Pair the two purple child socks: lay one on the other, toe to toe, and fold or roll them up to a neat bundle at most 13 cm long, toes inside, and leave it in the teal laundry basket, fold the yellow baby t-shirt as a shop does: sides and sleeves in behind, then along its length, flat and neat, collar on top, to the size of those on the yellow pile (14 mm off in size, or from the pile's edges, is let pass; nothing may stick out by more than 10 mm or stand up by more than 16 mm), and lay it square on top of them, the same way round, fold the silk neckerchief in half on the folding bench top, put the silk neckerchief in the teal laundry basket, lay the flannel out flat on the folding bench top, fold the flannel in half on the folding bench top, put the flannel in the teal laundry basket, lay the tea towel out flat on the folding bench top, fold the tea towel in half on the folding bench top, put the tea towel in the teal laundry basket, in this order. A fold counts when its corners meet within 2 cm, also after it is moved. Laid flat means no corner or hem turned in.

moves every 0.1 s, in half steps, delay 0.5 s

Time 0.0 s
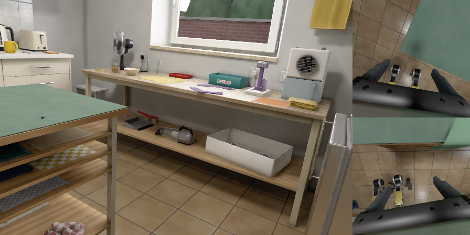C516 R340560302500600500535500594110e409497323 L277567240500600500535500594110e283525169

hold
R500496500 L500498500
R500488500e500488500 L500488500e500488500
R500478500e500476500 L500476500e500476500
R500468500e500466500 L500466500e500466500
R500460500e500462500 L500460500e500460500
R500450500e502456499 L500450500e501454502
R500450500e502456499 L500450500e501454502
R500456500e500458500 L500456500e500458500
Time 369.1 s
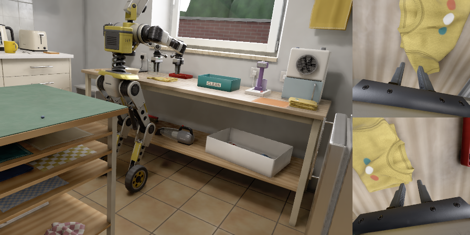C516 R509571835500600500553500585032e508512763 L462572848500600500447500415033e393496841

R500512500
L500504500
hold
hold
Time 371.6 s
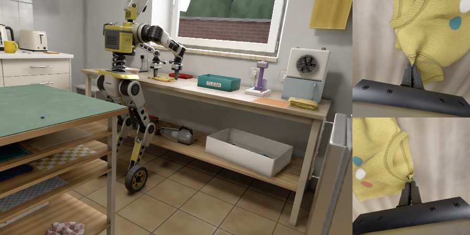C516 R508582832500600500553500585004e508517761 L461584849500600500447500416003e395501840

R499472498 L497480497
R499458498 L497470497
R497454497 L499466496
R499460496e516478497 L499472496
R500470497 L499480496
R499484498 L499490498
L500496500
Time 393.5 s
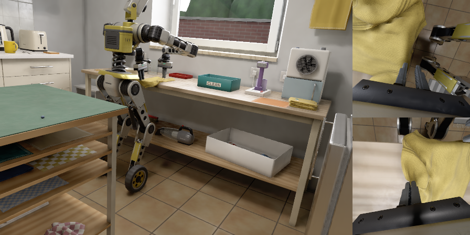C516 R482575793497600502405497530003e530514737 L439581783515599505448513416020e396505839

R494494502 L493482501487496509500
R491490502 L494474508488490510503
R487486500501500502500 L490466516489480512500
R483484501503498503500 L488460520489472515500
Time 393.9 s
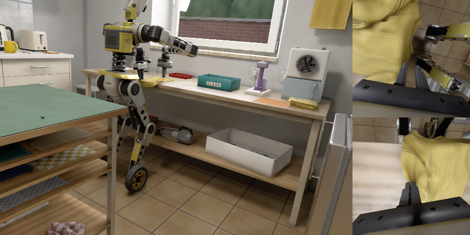C516 R481574793497600502405496530003e530514737 L437580781511599498447504415020e394504840

R480482504 L487460524490468513500
R478482505501498502500 L486462527495466512503
R478486505 L483468530498466510500
R477490504500500503500 L484474534498466507500e456474503
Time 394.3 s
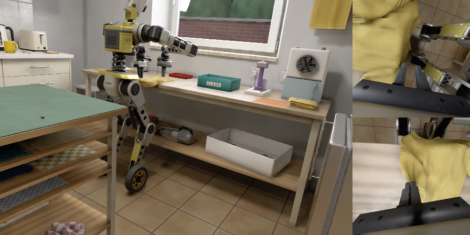C516 R480572793496600502405496530003e530514738 L435575782504599489454493412023e389500842

R477496504500498503500 L483480538500464506500e454478502
R479502502 L484482543502464506500
R480506501 L485482544502464506500
R480508501500498497500 L485482547500462506503
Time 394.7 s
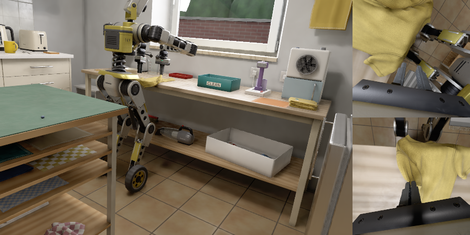C516 R475568794495600503404494528003e528513741 L432566788499599485478485404026e380495843

R479510500 L485486547500462506500
R479512500499498498500 L486488546501464507500
R480514501499498498500 L488488542501464507500
R480514501499498498500 L488490539502464506500
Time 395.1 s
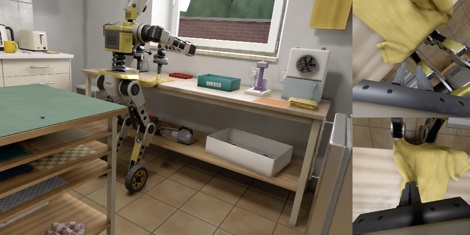C516 R470568795494600503404493527003e526514744 L429562797499599485505485401026e370491843

R479516500499498498500 L489494533502464506500
R482516500499496496500 L492498528501462504500
R484518500 L494500521502462506500
R483522499499498498500 L494500518504464505500
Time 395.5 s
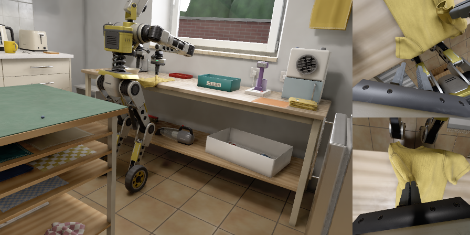C516 R466571795496600503403495526003e523515747 L426559807498599484533486407029e361490842

R486524499499496498500 L496500517505464503500e492494496
R487524500497496497500e486504512 L495500515505466503500e493490495
R489520499 L496500511505472503500
R492514499499498498500 L498500507504480502500
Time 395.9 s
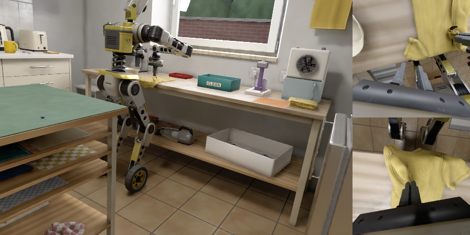C516 R462574795498600502403498524003e520517750 L424558813499599485559489420029e356489840

L500500503503490500500
R498502501
L500500500
L500500500500500500500
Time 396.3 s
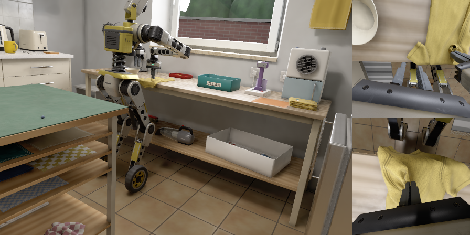C516 R459579795499600500402499522003e517518752 L423558816499599489577493436029e355488840

hold
hold
hold
hold
hold
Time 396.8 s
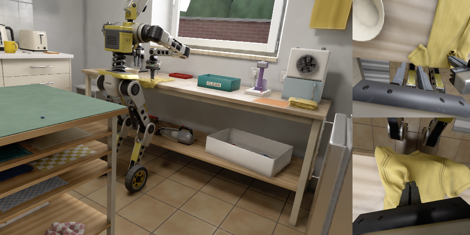C516 R458580795500600500402500521003e517519753 L423558816500600490580494440029e355488840

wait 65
R494502492
R486502486
R479502481
R476502481
R477504483
R481504487500500500504
R488502492
R493500498500500500508 L501500502
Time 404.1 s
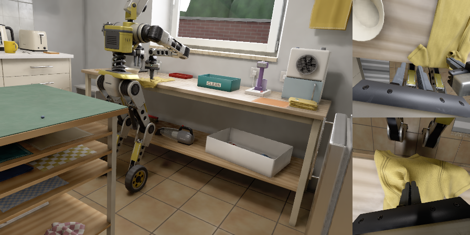C516 R456580793500600500402500521003e516520753 L423558816500600490580494440029e355488840

R496502501
R496502501500500500506
R496500501
R496500501 L501498502
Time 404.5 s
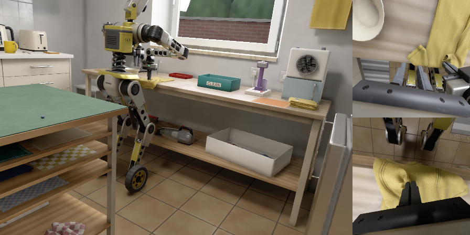C516 R452581790500600500402500521004e514521754 L423558816500600490580494440029e355488840

R493498501
R488494502
R487484503 L500500503
R488478502
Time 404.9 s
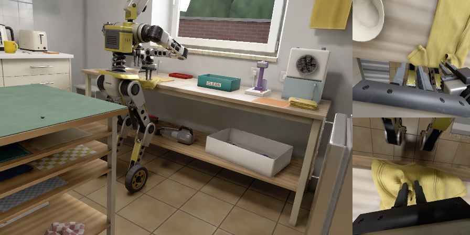C516 R451581790500600500402500521018e514521754 L423558817500600490580494440029e355488840

R494472502500502500500 L504500505
R504466505500506500504 L505500506
R515458508501512502500 L512500511502500499500
R523452512503520503503 L520500517
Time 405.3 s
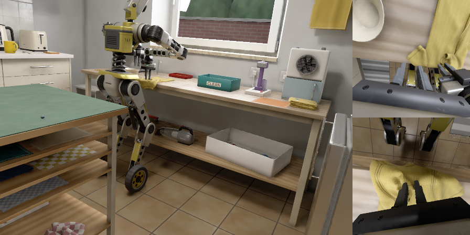C516 R449580790500600500402500521018e512521756 L423558817500600490580494440029e355488840

R533450517501526504500 L526500525504498499500
R537456519501528504500 L530500529506498498500
R540468519500530503500 L536500533506498498500
R541478520500532500503 L538500536506498498500
